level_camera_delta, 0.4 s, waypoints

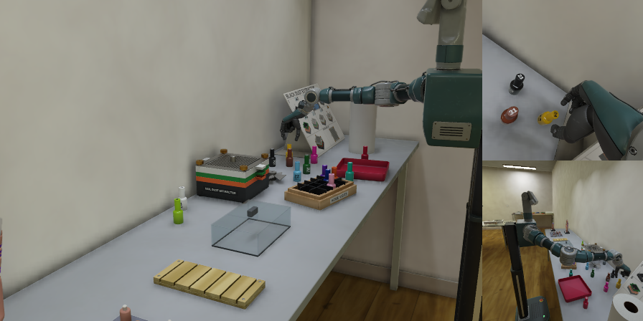R 219 488 2152, 0 100 0, -87 0 48, 27, tips 15 18 124, 15 76 126, 6 43 74, -9 40 66, -21 39 60. Base. Camera 1488, 0 27 96, 100 2 0

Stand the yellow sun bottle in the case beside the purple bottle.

R495519506500500500493t500505500i500494500m500500500r500500500l500500500 B500500500
